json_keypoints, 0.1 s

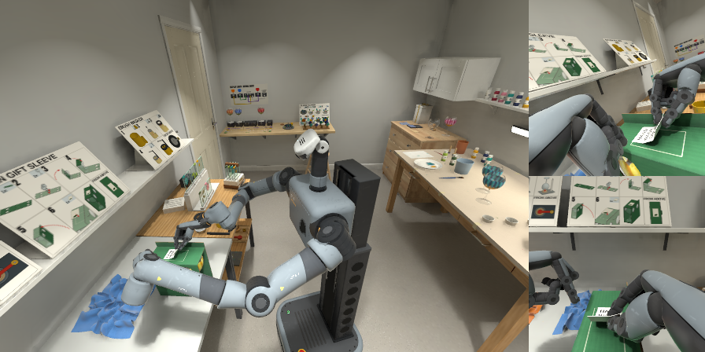R 635 -63 246, 49 42 -76, 79 -59 19, 0, tips 17 41 123, 24 52 124, 6 45 66, -13 43 59. L 705 4 251, -13 -56 -82, -46 76 -45, 0, tips 24 -44 81, 23 -47 124, 6 -44 75, -13 -40 67. Base. Camera 397 683 924, -17 -86 -48, -97 23 -6
{"right": {"points": [575.2, -113.0, 337.4, 626.7, -57.2, 243.9, 642.4, -68.9, 247.7], "thumb": [17.2, 41.1, 123.3], "index": [24.0, 52.3, 124.3], "middle": [5.6, 44.8, 66.1], "ring": [-13.5, 42.5, 58.5]}, "left": {"points": [720.5, 71.8, 349.6, 700.8, 12.1, 246.9, 710.0, -3.2, 256.0], "thumb": [23.9, -43.6, 80.6], "index": [23.5, -47.3, 123.9], "middle": [5.6, -44.0, 75.1], "ring": [-13.1, -40.0, 66.7]}, "base": [0.0, 0.0, 0.000]}

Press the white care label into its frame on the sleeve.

{"right": {"points": [574.4, -110.1, 337.1, 625.8, -54.2, 243.6, 641.6, -65.9, 247.4], "thumb": [19.0, 43.9, 121.7], "index": [23.9, 47.8, 122.6], "middle": [5.6, 44.8, 66.2], "ring": [-13.5, 42.5, 58.6]}, "left": {"points": [720.7, 71.9, 349.9, 700.9, 12.1, 247.2, 710.2, -3.1, 256.2], "thumb": [24.3, -43.0, 80.2], "index": [23.5, -46.2, 123.6], "middle": [5.6, -43.7, 75.3], "ring": [-13.0, -40.1, 67.2]}, "base": [-0.1, 0.0, 0.000]}
